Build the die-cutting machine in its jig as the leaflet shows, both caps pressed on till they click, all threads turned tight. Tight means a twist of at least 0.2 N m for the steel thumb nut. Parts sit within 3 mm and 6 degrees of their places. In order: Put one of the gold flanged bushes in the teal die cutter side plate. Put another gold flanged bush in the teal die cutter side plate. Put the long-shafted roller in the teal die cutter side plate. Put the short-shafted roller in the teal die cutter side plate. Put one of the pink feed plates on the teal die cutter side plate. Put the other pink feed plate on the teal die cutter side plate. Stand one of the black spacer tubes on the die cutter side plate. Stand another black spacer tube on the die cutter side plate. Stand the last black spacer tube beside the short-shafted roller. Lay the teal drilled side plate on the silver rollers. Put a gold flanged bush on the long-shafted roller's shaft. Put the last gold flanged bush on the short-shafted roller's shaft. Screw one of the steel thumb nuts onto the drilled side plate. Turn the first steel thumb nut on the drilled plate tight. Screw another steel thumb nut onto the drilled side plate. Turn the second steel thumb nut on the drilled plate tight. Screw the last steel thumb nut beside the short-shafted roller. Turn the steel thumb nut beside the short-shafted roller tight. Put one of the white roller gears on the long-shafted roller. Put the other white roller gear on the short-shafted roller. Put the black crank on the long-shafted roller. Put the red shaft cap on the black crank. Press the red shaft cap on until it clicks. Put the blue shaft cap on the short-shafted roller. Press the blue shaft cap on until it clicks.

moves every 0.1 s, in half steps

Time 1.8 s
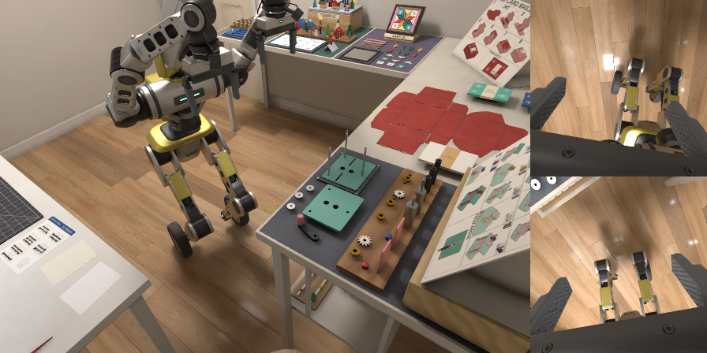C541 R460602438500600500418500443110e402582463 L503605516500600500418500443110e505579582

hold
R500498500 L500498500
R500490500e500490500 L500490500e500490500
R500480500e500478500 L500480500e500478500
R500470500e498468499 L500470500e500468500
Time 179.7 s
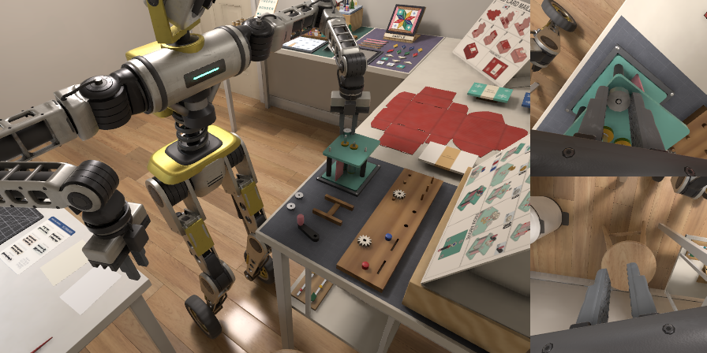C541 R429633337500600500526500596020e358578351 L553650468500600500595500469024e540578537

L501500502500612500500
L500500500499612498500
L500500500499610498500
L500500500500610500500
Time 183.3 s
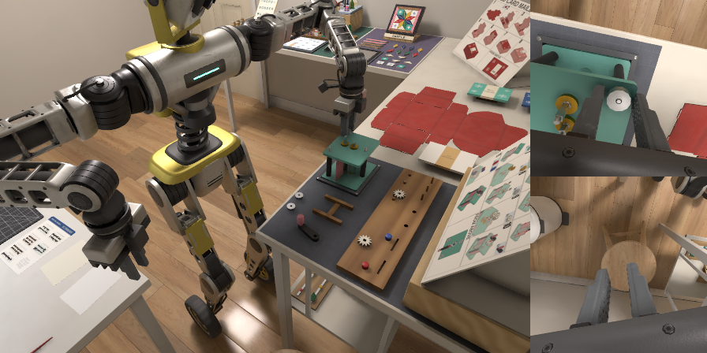C541 R429633337500600500526500596020e358578351 L553650468500600500556500583032e540578537

L498500501500390500500
L500500500498388501500
L500500500498388501500
L500500500500388500500
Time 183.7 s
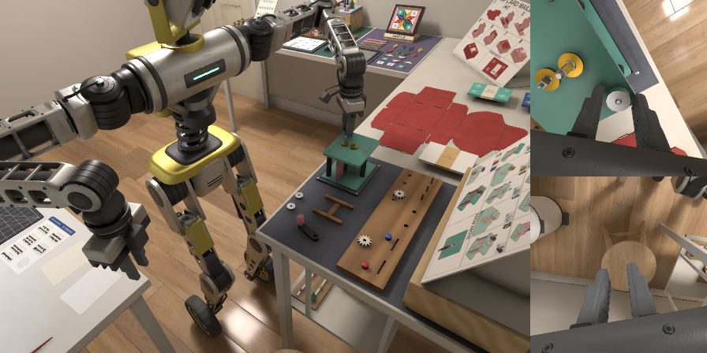C541 R429633337500600500526500596020e358578351 L553650469500600499477501597032e539578538

L500500500501390502500
L500500500501390502500
L500500500500388500500
L500500500500388500500
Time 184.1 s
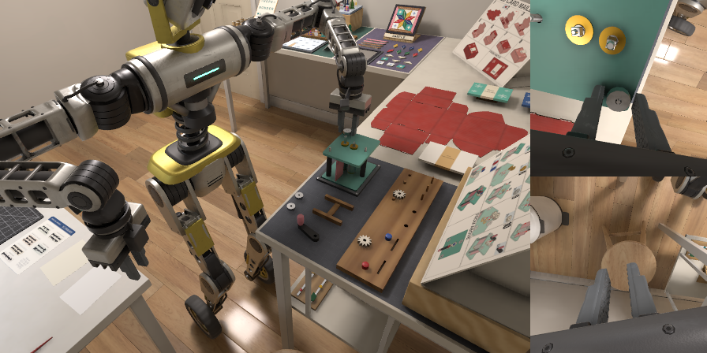C541 R429633337500600500526500596020e358578351 L553650468500600500413500549032e540578537

L500500500500396500500
L500500500500434500500
hold
hold
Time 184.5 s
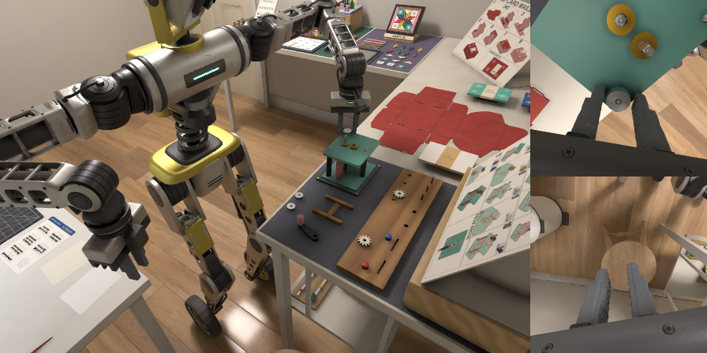C541 R429633337500600500526500596020e358578351 L553650468500600500401500512032e540578537

hold
L500500500500546500468
L500500500500592500500
L500500500500610500500
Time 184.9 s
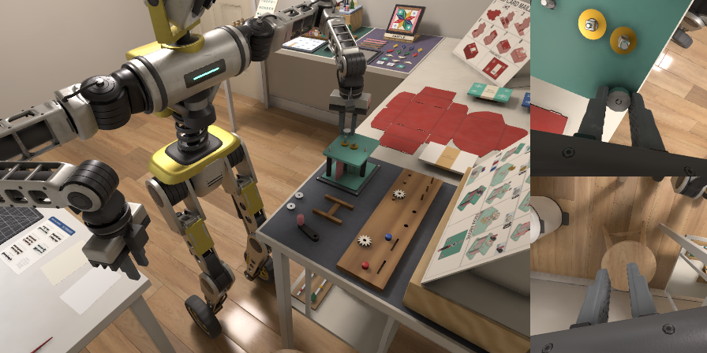C541 R429633337500600500526500596020e358578351 L553650468500600499415500552024e540577537

L500500500500612500500
L500500500500612500500
L500500500500610500500
L500500500499610498500
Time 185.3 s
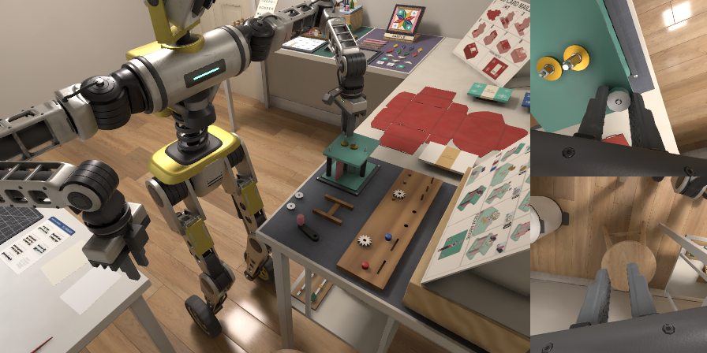C541 R429633337500600500526500596020e358578351 L553650468500600499481501598024e540577537

L500500500499612498500
L500500500500612500500
L500500500500612500500
L500500500499612498500
